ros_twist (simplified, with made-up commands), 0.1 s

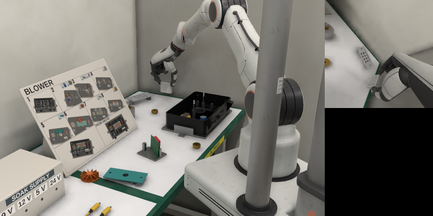R 874 -199 91, 16 -29 -94, 88 47 1, 26, tips 21 34 177, 22 101 178, 9 61 94, -14 58 84, -30 57 76. Camera -547 705 632, 79 -49 -37, -53 -85 0

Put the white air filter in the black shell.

twist: {linear: {x: -0.148, y: -0.072, z: 0.085}, angular: {x: 0.00, y: -0.04, z: -0.91}}
gripper: {position: 0.012}
thumb: {thumb_x: 0.000, thumb_y: 0.000, thumb_z: 0.000}
index: {index_x: 0.000, index_y: 0.000, index_z: 0.000}
middle: {middle_x: 0.000, middle_y: 0.012, middle_z: -0.016}
ring: {ring_x: -0.004, ring_y: 0.004, ring_z: -0.013}
little: {little_x: -0.007, little_y: 0.009, little_z: -0.019}
